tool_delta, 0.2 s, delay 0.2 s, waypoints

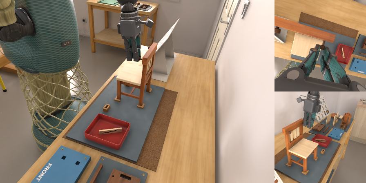R 12 344 680, 16 99 -5, -33 0 -94, 13. Camera 612, 5 61 79, 100 -8 0

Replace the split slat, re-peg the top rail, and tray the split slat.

R503500500500500499498
